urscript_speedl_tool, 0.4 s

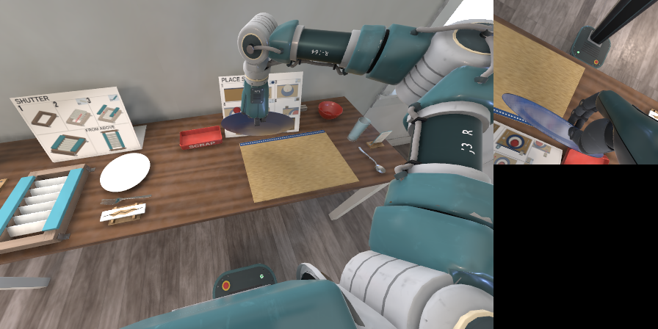R 39 345 461, 0 75 67, 0 67 -75, 1, tips 16 47 122, 24 62 124, 7 64 124, -10 43 56, -22 42 51. Base. Camera 670, 0 82 57, 100 0 0

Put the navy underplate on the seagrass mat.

speedl(in_tool([0.228, -0.028, 0.020, 0.01, 0.61, 0.69]), a=5)
rq_move(255)
set_thumb([0.000, 0.000, 0.000])
set_index([0.000, 0.000, 0.000])
set_middle([0.000, 0.000, 0.000])
set_ring([0.000, 0.000, 0.000])
set_little([0.000, 0.000, 0.000])
set_base([0.000, 0.000, 0.000])
